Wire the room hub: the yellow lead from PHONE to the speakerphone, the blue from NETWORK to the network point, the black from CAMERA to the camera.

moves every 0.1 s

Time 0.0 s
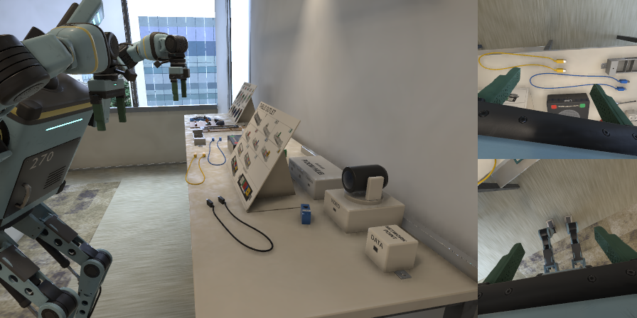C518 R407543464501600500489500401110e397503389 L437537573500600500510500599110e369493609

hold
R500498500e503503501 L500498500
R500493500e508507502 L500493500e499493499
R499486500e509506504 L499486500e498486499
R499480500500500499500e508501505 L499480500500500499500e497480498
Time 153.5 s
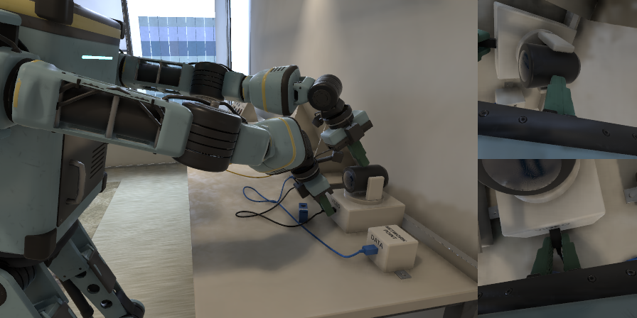C518 R560596428550586511519502402015e487528364 L580565432554584502582447523000e480514459

hold
R501501499500500500517
hold
hold
hold
hold
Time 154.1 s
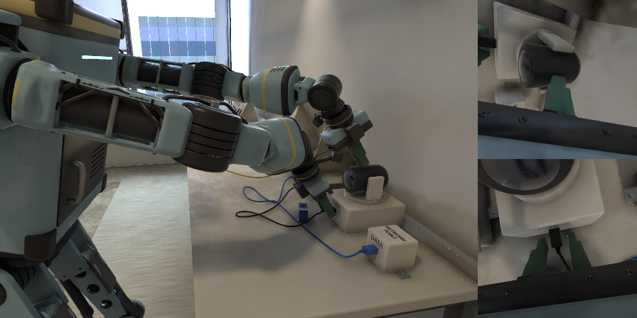C518 R560596428550586511519502402032e487528363 L580565432554584502582447523000e480514459

R500498499 L501506500
R497494498 L500502500
R494488497499500501500 L498494500
R492483498499501501500 L497484499
R492476498499501500500 L494471500500500500500
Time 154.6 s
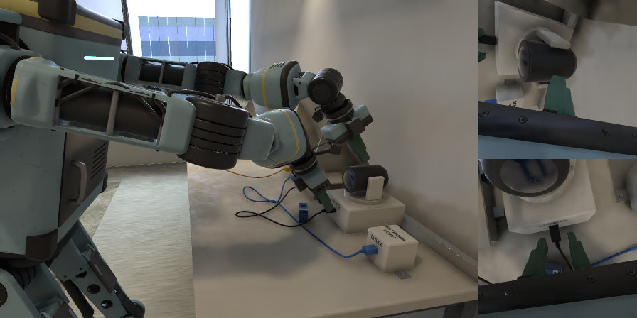C518 R557589427550586510518501402032e489525359 L580560432553585502582448524000e480514462

R491472498498501501500 L491463500
R495469498 L491457500
R498470500 L490454499
R500476499 L491453499
R500483500 L493453499
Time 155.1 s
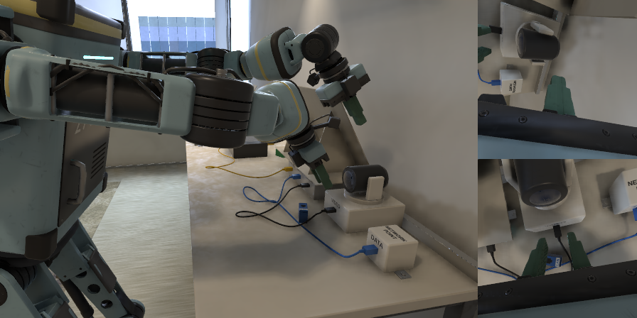C518 R555574426549587508517500401032e491516355 L575535431553585502582448524000e481505470

R499491500 L496452501501500501500
R499495499500500500540 L498451502501500501540
R497495494500500500540 L498457508502499501540
R493492488500500500540 L495467516504498501540
R488486480 L491479529507496502530e498484514
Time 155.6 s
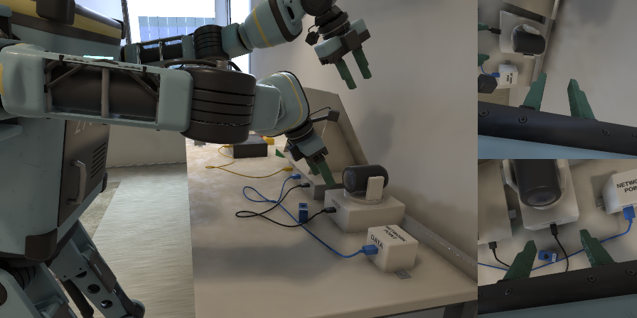C518 R553569423549587509517500402076e492514351 L572512437552585507582448523042e481491468

R482479472 L488489542511494503500
R479474466 L485496551513493504500
R476474463 L483501554514493505500
R478475466 L484502550513493504500
R482479471 L487502542511494503500
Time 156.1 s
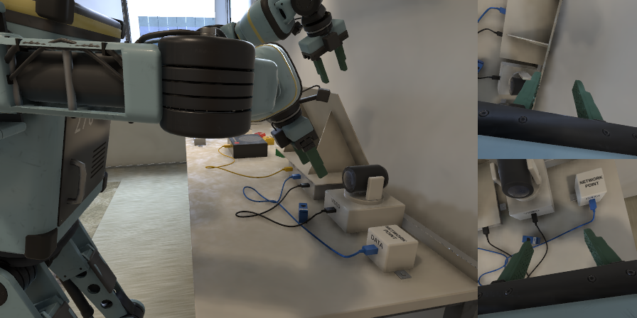C518 R541555405550586509517500402080e491506328 L565510463544584533583448521050e479489483

R487485478 L491502531508496503500
R491490485 L494501521505497502500
R495495492 L497501510503498501500
L499501504
hold
L500500500
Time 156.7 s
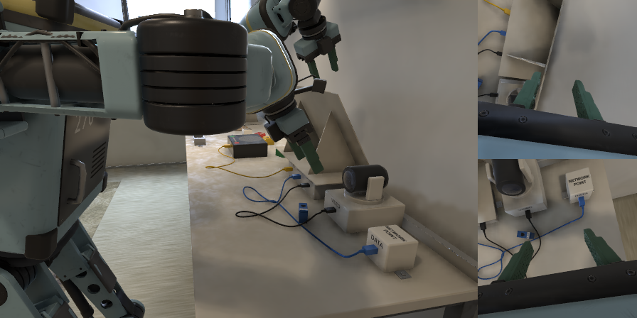C518 R538551400549587509517500401080e489503321 L562511471540582541583449521050e479490489

hold
hold
R500501501
hold
R500501501
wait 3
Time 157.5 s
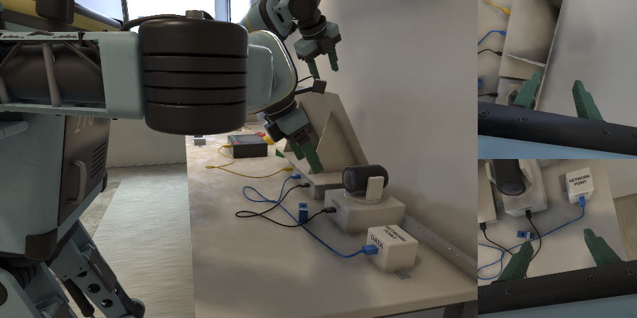C518 R538552400549587508517500401080e490503321 L562511471540582541583449521050e479490489

B500503499
B500509496
B499517493
B498524491
B498529489
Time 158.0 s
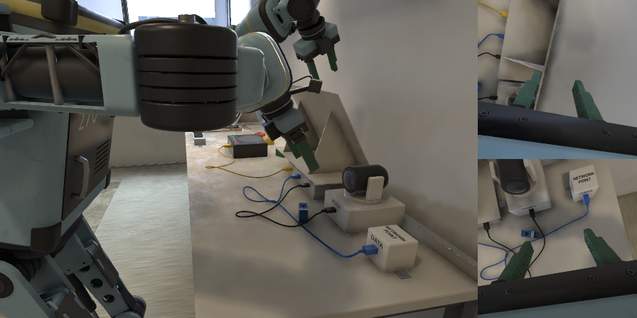C518 R536552405549587508515500401080e487503326 L562511475541582540584449519050e479490493

B499531487
B499532487
B498531487
B498528488
B499523491
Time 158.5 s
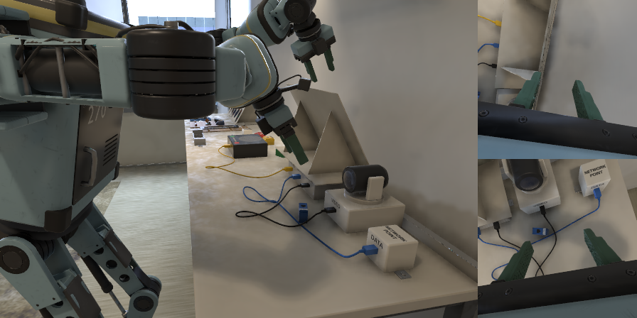C518 R534552415550587505510500401080e481504338 L563511484543582538585449515050e481490506

B499517493
R501501498 B499510496
hold
hold
hold
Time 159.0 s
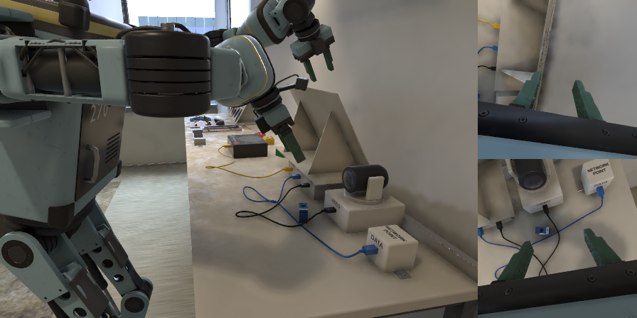C518 R533552417550587505509500400080e479503342 L563511486543582537585449514050e481490510

hold
hold
hold
hold
hold
L497500503
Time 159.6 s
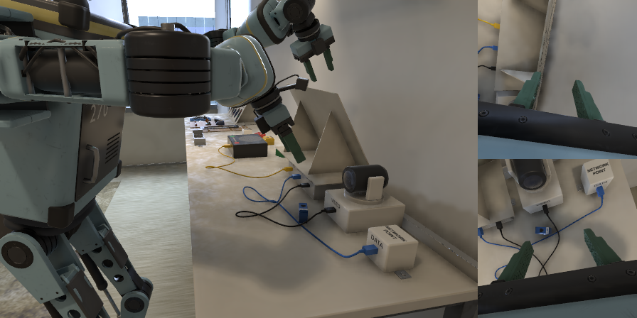C518 R533552417550587505509500400080e479504342 L563511486543582537585449514050e481490510

L493499508499501500500
L487498514497502499500
L483498519496502499500
L482501523496502500500
L485505522497502500500
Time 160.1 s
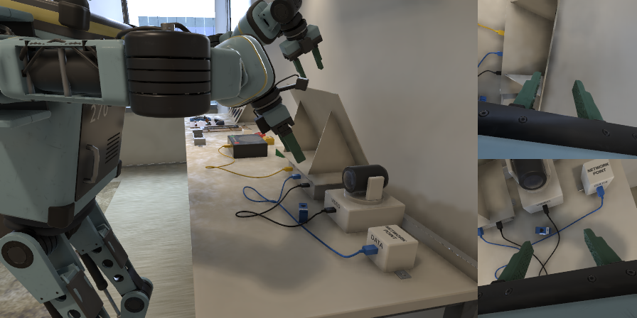C518 R533552417550587505509500400080e479503342 L556510494546583532585448514050e478493524

L492509517498501500500
L499511512
L503510507499500500500
L504508504
hold
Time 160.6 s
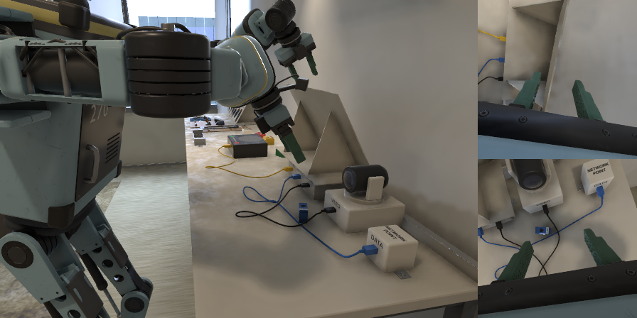C518 R533552417550587505509500400080e479504342 L555515500546584529585448514050e476497531

L501502500
hold
hold
L502505502500500500480
L504511504
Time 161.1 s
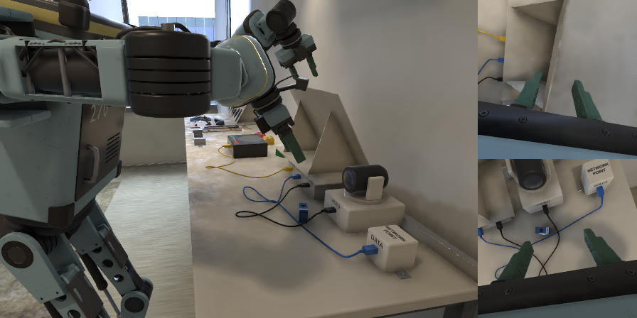C518 R533552417550587505509500400080e479503342 L556516500546584529585448514041e476498531

L507518506
L509523508500500500494
L509524508
L509521507
L507514505
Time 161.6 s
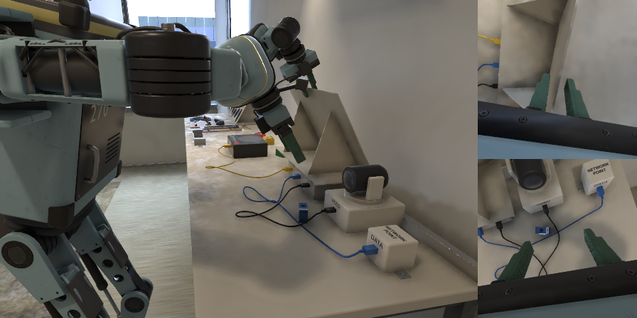C518 R533552417550587505509500400080e479504342 L560527504546584530585449514024e476503532

L505510503
hold
L501501501
L500500500500500500476
L500500500
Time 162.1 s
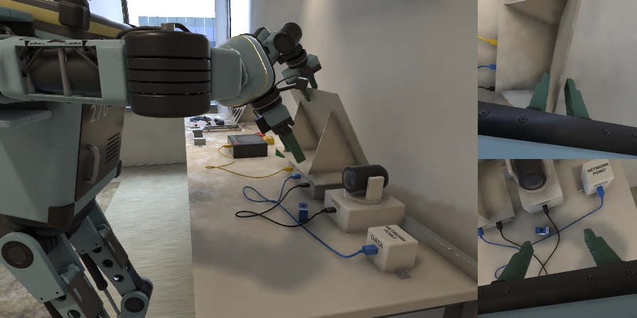C518 R533552417550587505509500400080e479503342 L562530505546584530585449514020e476504532

hold
hold
hold
hold
L500497500
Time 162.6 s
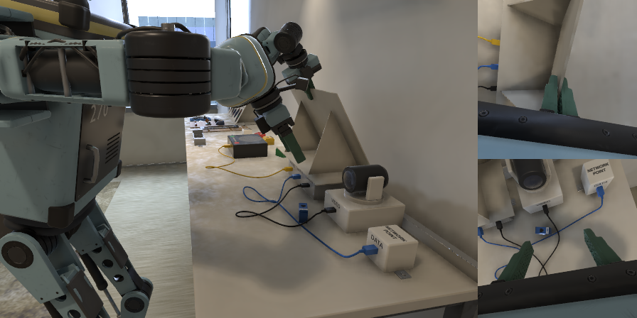C518 R533552417550587505509500400080e479504342 L562530505545584529585449514003e476504532

L500494500
L498488500501500499500
L495485500501499499500
L487485499500496499500
L480488497500494499500e496494508
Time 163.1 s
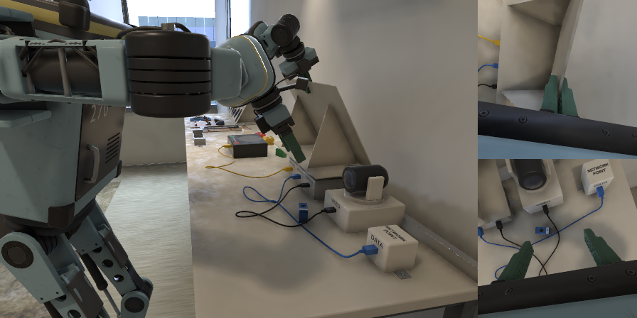C518 R533552417550587505509500400080e479503342 L558524504545584532584449517003e476502532

L473492495500491499500
L468495492500487499500e497495505
L467496487500485499500e499489501
L467495485500483500500e501482497
L468497483500482500500e502481494
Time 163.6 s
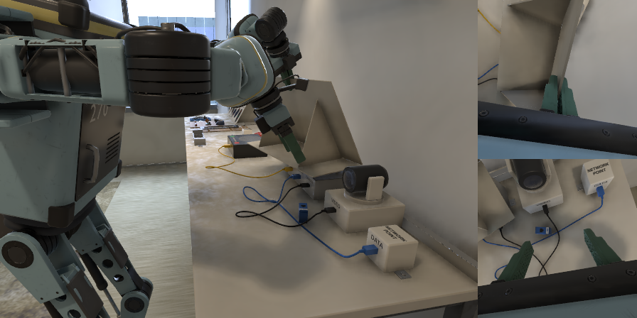C518 R533552417550587504509500400080e479503342 L541521499535584543576448540003e475497534

L468497482500482500500e502474492
L468496481500481499500e500465490
L468496483500479500500e498462487
L468496483500478500500e497462483
L468497483500476499500e497466482
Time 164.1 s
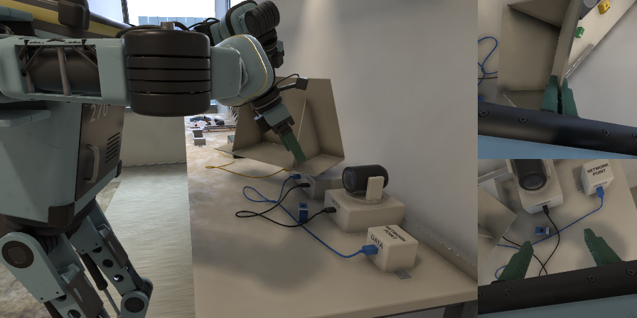C518 R533551417550587505509500400080e479503342 L523520489516584552555449566003e475480528

L468498483501475499500e498471480
L469498484501475500500e498476480
L472496485500474499500e496477482
L475498486500474499500e495478483
L478500488500474500500e495481485
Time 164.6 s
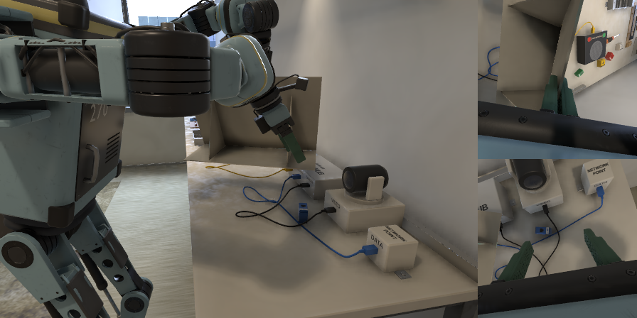C518 R533552417550587505509500400080e479503342 L508519482489584554517448584003e473467518

L480500491501474500500e494481486
L482500493501474499500e492479487
L484501494500473499500e495489495
L487501497500473499500e499497500
L490503499501474500500e499501505
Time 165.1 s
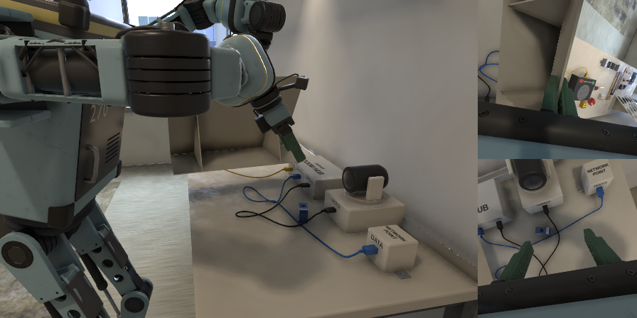C518 R533552417550587505509500400080e479503342 L499520479465584541473449581003e470460514

L492505501501474500500e501504507
L494503503500475500500e498502512
L496505505500475500500e500507515
L498505506500475500500
L500505508500475500500
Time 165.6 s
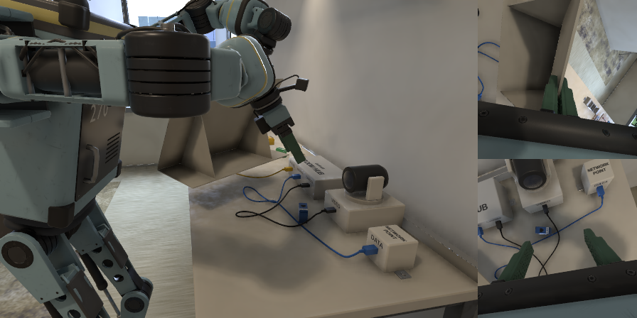C518 R533552417550587505509500400080e479504342 L497523481450584519437449559003e470463522

L501506510500474500500
L503507512501474501500
L504507513501475501500
L506508514500475500500e494514526
L508509516500476500500e493519529
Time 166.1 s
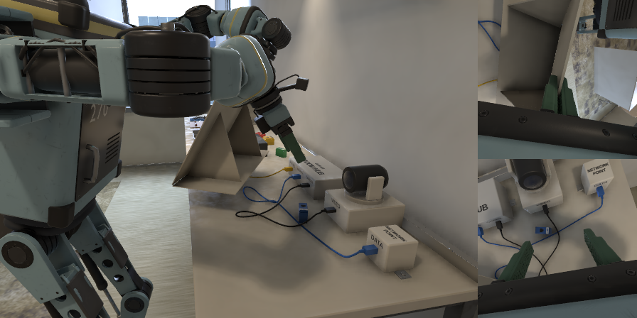C518 R533552417550587505509500400080e479503342 L499528488447584493417450522003e467467534

L512509516500477501500e495519523
L516509515500479501500
L522509513500482501500
L528509511500486500500
L530509509500489500500e509519495
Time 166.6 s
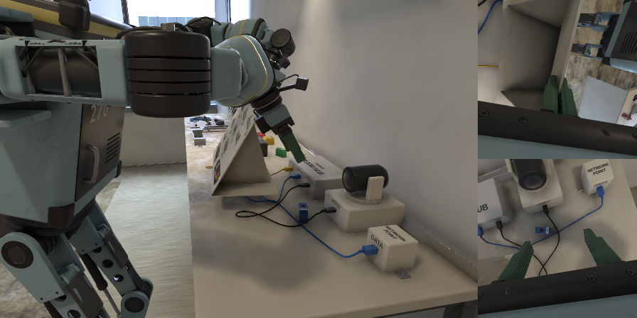C518 R533552417550587505509500400080e479504342 L511533495452584475414449492003e467476541

L528507508500492500500
L520506506500495501500
L512502503500497500500
L505500500
L501500500
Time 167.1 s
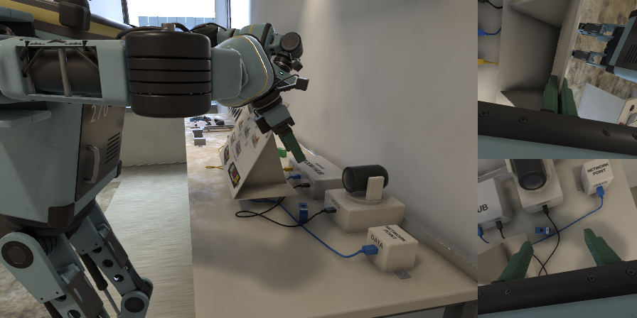C518 R533552417550587505509500400080e479504342 L519535497455584471415450486003e471481537

hold
hold
hold
L500500500499499501500
L501501500
L503503500
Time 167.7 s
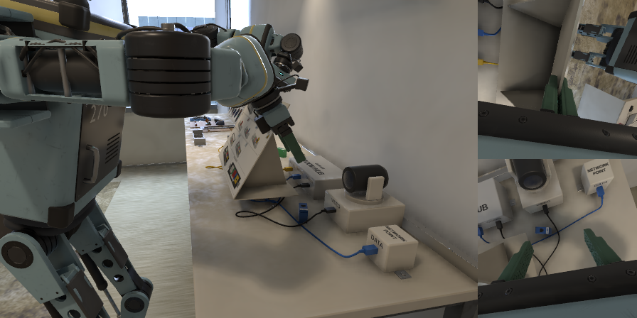C518 R533552417550587505509500400080e479504342 L519536497454584470415449486003e471482537

L503504499
L503504499
L502504500
L502504500499500501500
L503504500
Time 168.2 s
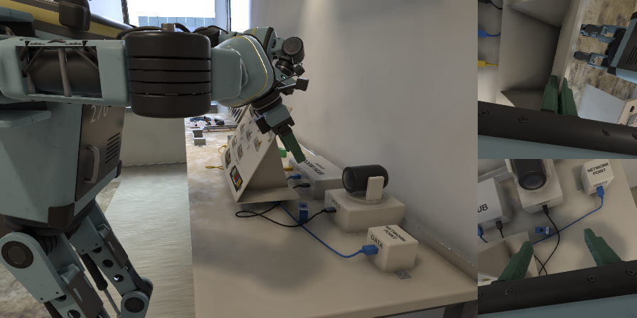C518 R533552417550587505509500400080e479504342 L521538497454584470415449486003e472484536

L503504499500499501500
L502504500
L501505500
L501505500
L500505500
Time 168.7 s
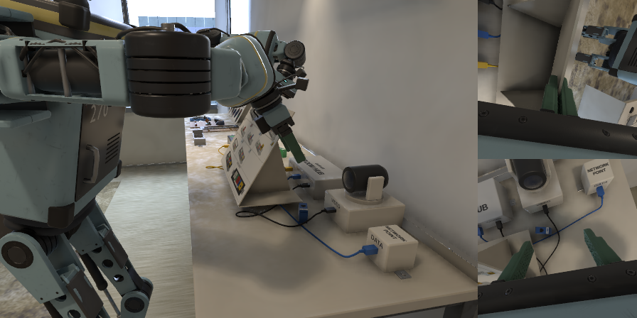C518 R533552417550587505509500400080e479504342 L522541497454584470416449485003e473486534

L500505500
L500505500
L500505500
L500505500
L501506500
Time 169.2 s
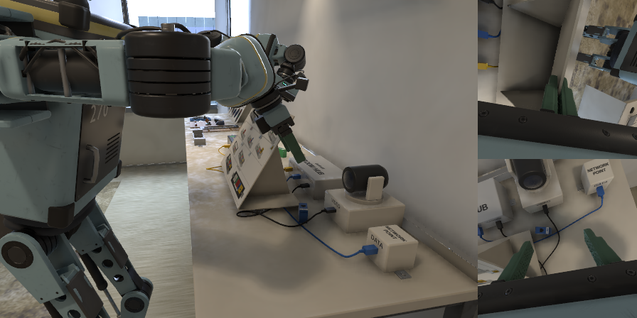C518 R533552417550587505509500400080e479504342 L522544497454583470416448485003e473487534

L501506500
L500505500
L500499500
hold
hold
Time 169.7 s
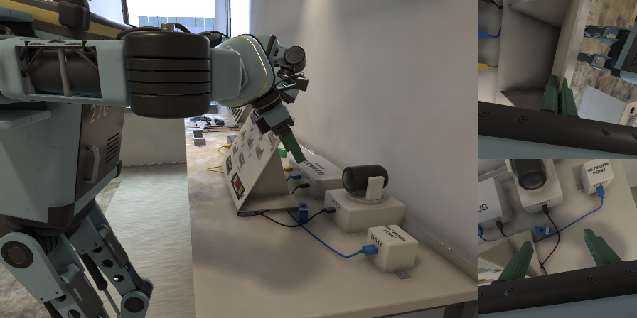C518 R533552417550587505509500400080e479504342 L522545497454583470416448485003e474488534

hold
hold
hold
L500500500500500500537
hold
hold
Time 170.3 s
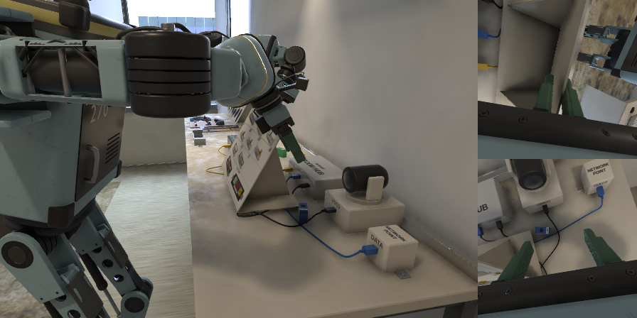C518 R533552417550587505509500400080e479504342 L522545497454583470416448485021e474488534

hold
hold
hold
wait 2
R498499499 L502496501
R496497498 L505491503
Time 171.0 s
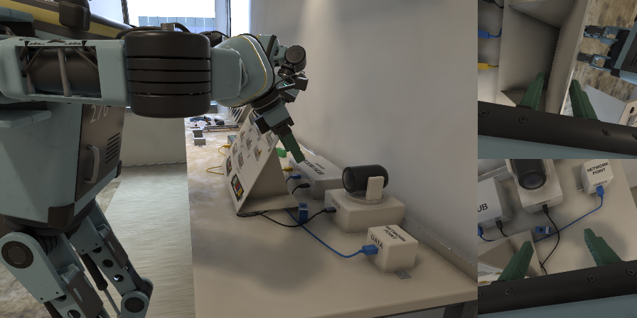C518 R533552417550587505509500400080e479504342 L523544497454583470416448485040e474488534

R493495496 L508484505
R491493495 L511479507
R489492494 L513475509
R488491493 L512474508500500500540
R488492492 L504473505
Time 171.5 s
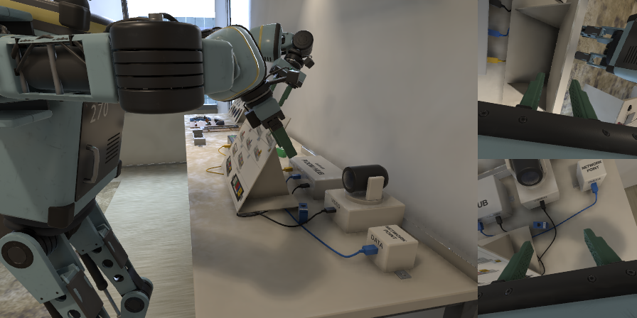C518 R527547413550586505509500400080e477502338 L528531501454583469416448485040e477486527

R487492492 L494472500
R485493491 L482469495e486475519
R483493489 L473468491e480472526
R483494489 L470468489e479475525
R485493490 L470469488
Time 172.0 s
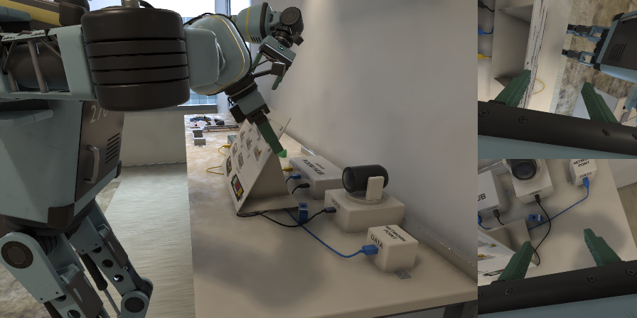C518 R519544408550586505509500400080e474500331 L517514497454584470416449485080e469474536

R486495490 L472472489
R487495491 L475473490
R490496493 L481479493
R494497496 L488487495
R498499498 L495495498
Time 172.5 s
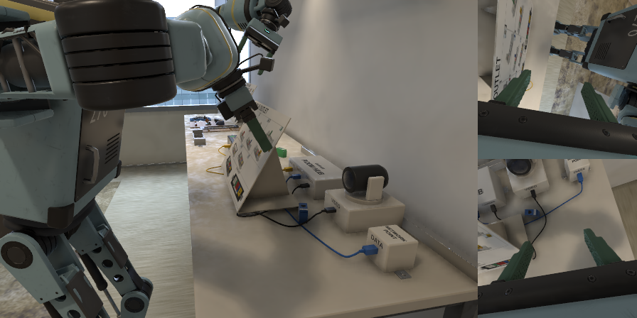C518 R513542404550586505509500400080e471499327 L506504493454584470416448485080e462468542

hold
L500500500
hold
hold
hold
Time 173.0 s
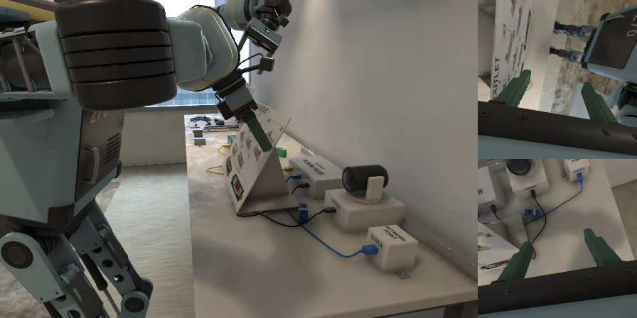C518 R513542404550587505509500400080e471498326 L506503493454583470416448485080e462467542

hold
hold
hold
hold
hold
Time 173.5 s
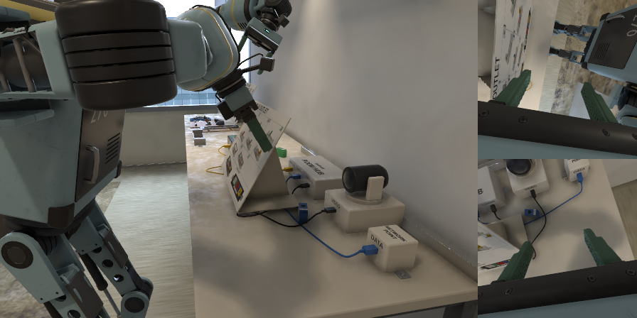C518 R513542404550587505509500400080e471498326 L506504493454583470416448485080e462467542

done
